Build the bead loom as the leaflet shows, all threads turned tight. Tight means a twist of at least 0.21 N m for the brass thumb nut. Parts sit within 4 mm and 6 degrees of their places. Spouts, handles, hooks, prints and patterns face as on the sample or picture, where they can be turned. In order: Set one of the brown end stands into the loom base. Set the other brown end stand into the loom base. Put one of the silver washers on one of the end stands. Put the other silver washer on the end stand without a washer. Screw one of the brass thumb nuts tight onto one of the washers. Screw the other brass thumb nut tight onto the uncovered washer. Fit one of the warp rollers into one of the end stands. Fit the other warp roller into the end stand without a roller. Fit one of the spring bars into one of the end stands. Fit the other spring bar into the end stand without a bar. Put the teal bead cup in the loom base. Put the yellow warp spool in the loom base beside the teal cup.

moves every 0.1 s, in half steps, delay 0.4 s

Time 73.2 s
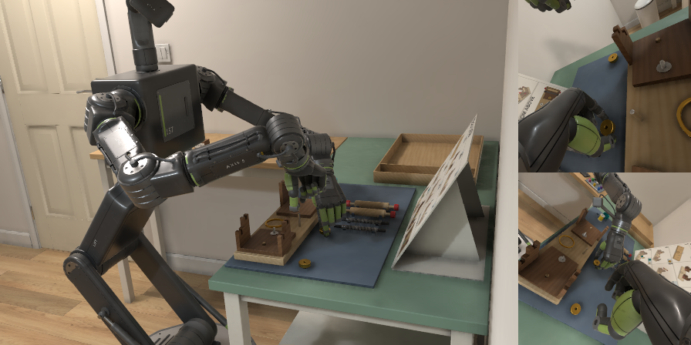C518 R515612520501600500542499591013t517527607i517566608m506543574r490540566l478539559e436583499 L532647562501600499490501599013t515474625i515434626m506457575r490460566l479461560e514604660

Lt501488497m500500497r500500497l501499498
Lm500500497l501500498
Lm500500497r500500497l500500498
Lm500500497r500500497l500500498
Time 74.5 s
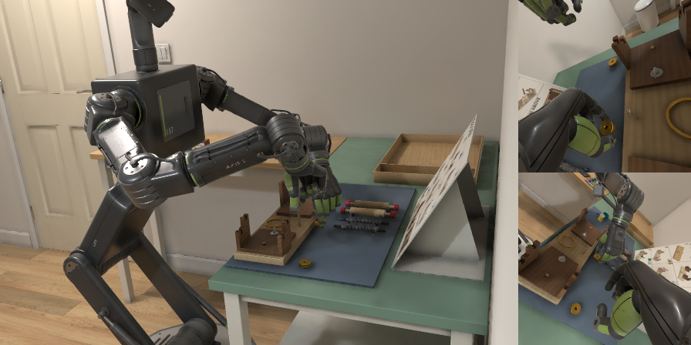C518 R515612519501600501542499591013t517527607i517566608m506543574r490540566l478539559e436583499 L529641567501600499490501599012t515473624i515436626m507456565r490459557l478459552e515603665

L472502542
L484512523
L492508509
hold
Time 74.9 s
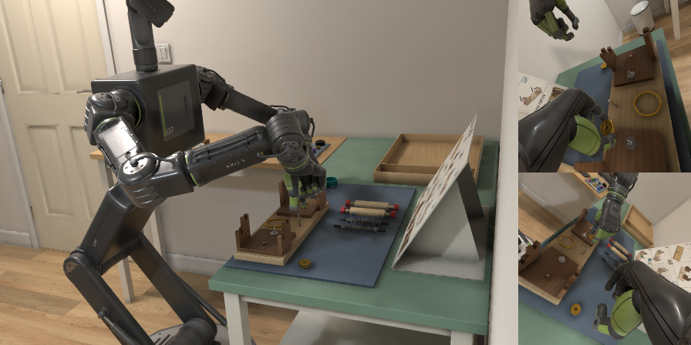C518 R515612520501600500542499591013t517527607i517566608m506543574r490540566l478539559e436583499 L519633581501600499490501600012t515473624i515436625m507455563r490458556l478458551e514602680

hold
hold
hold
L500500500500498500500
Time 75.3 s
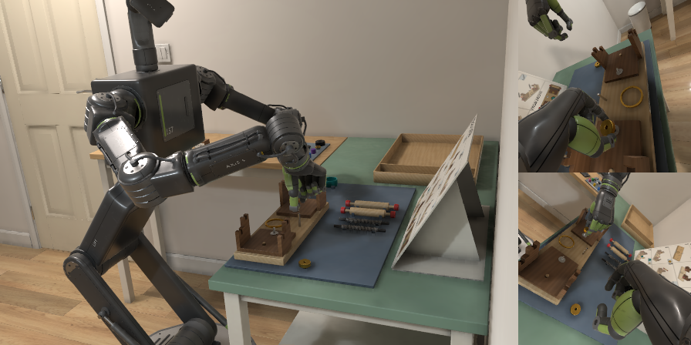C518 R515612520501600500542499591013t517527607i517566608m506543574r490540566l478539559e437583499 L515635587500600499490501600012t515473624i515436625m507455563r490457556l478458551e513603686

L500504500
L497506501
L497506501
L499508502
L499508502
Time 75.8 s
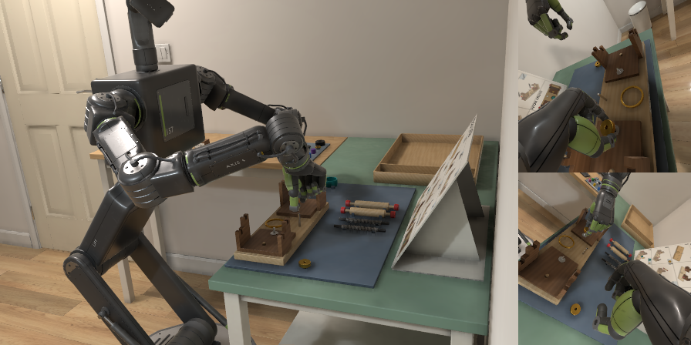C518 R515612520501600500542499591013t517527607i517566608m506543574r490540566l478539559e437583499 L515635587500600500489500599012t515473624i515436625m507455563r490457556l478458551e513603685

L498508503
L499508502
L499506502
hold
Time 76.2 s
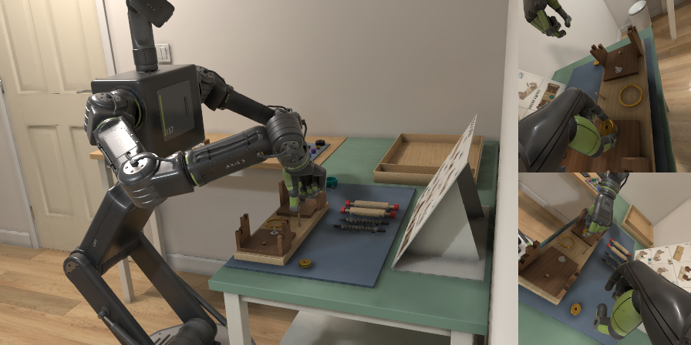C518 R515612520501600500542499591013t517527607i517566608m506543574r490540566l478539559e437583499 L515637587500600500489500599012t515473624i515436625m507455563r490457556l478458551e512604685

hold
L499500502501538498500
L499500502501578498500
L499500502500592500500
L499500502499594502500
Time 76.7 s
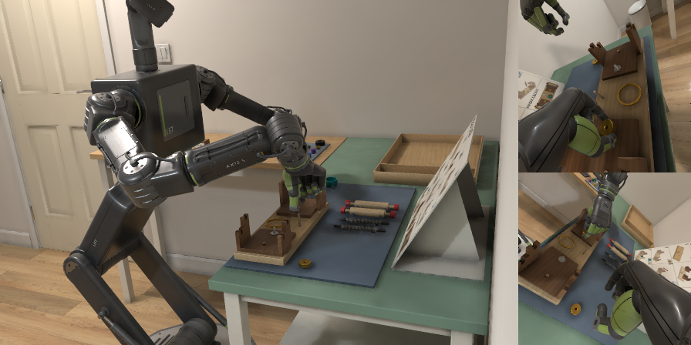C518 R515612520501600500542499591013t517527607i517566608m506543574r490540566l478539559e437583499 L515638587500600499489501599012t516473624i515436625m507455563r490457556l478458551e512604686

L499500502500594500500
L499500502500594500500
L499500502500594500500t498489497
L500500500500594500500
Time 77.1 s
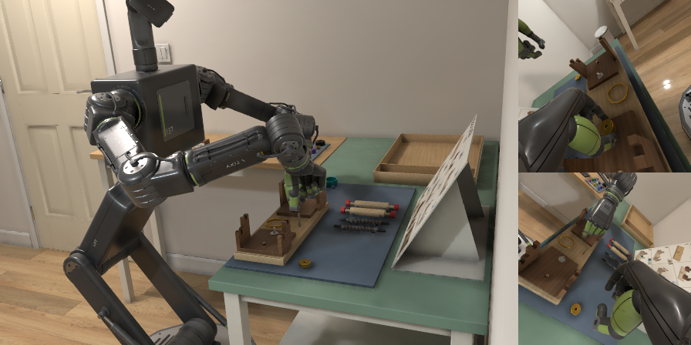C518 R515612520501600500542499591013t517527607i517566608m506543574r490540566l478539559e437583499 L515638587501600500534500594012t517473624i515436625m507455563r490457556l478458551e515600682

L500498500500594500500
L500498500500594500500e502468412
L500498500500594500500e505450416
L500498500501588498500e507432427
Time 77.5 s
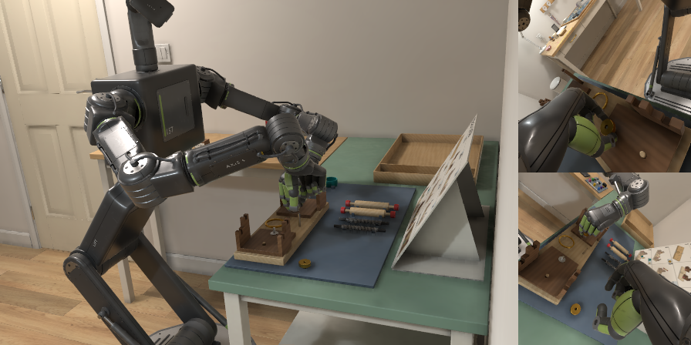C518 R515612520501600500542499591013t517527607i517566608m506543574r490540566l478539559e437583499 L515639587501600500586500551012t517473624i515436625m507455563r490457556l478458551e518597668

L500498500501556498500
hold
L500500500500504500500t496490498i502513497
hold
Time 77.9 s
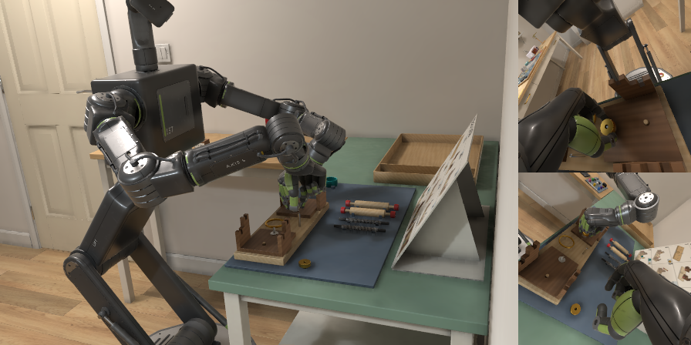C518 R515612520501600500542499591013t517527607i517566608m506543574r490540566l478539559e437582499 L515639587500600499599500483012t517472624i515436625m507455563r490457556l478458551e519590650

hold
Lt501489497i502511497m500500501
Lt501500499i500500499m500500502r500501501l500500501
Lt501505500i500495500m500500503r500501502l500501502
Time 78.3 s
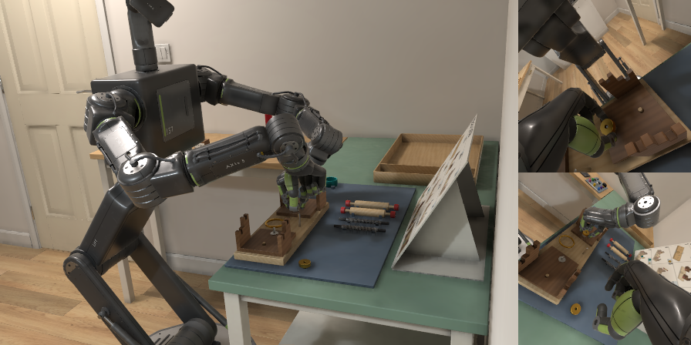C518 R515612520501600500542499591013t517527607i517566608m506543574r490540566l478539559e437582499 L515639587500600500591500459012t517472624i515435626m507455563r490457556l478458551e520584645

Lr500501503
Lm500500502l501501502
Lm500500502r500500502l501500502
hold
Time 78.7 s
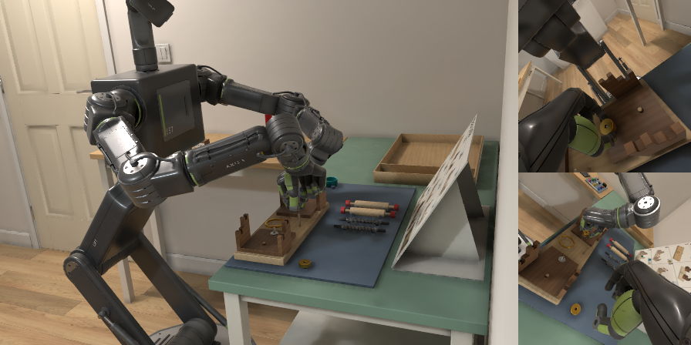C518 R515612520501600500542499591013t517527607i517566608m506543574r490540566l478539559e436582499 L515638587500600500591500459012t517472624i515434626m507455564r490457556l478458551e520584645

Lt500497500i500503500m500500502r500500501
Lt500491499i501510499r500500501l500500501
Lt500485497i501516497
Lt497485496i502516496m500500501r500500501
Lt497487497
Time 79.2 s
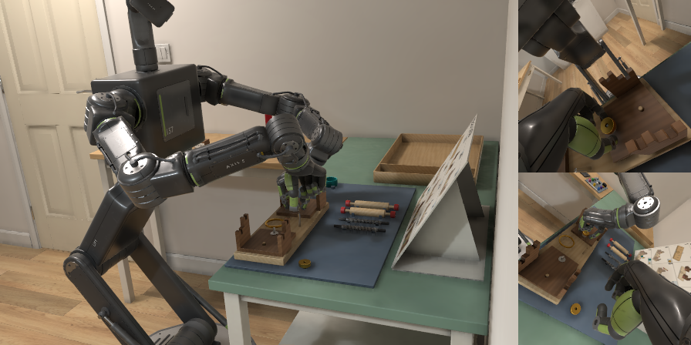C518 R515612520501600500542499591013t517527607i517566608m506543574r490540566l478539559e436582499 L515639587500600500591500459019t517476624i515430626m507455567r490458559l478459554e520584645

Lt497487497i504515496
Lt497487497l500500501
Lt497486497i505515496m500500501
Lt497485497i505516496
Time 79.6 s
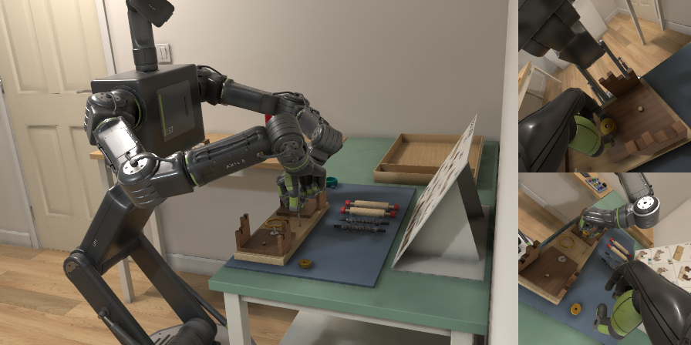C518 R515612520501600500542499591013t517527607i517566608m506543574r490540566l478539559e436582499 L515639587500600500591500459011t516471624i515434626m507456568r490458561l478459555e520584645

Lt497484497
Lt499483497i502517495r500500501l501500500
Lt500484497i499517495
Lt496497500i503504500
